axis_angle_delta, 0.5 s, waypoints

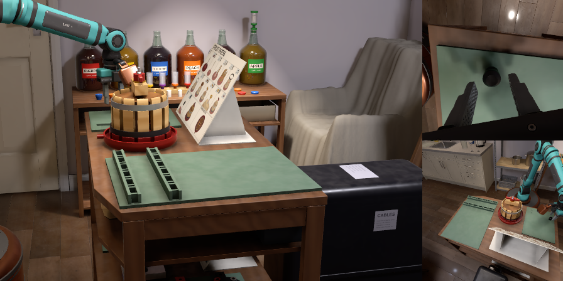R 682 170 59, 0 0 -100, 99 17 0, 45. Camera 155 -1996 594, 37 88 -30, 92 -39 1

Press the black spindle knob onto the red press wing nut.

position: -0.2 0.0 -2.2
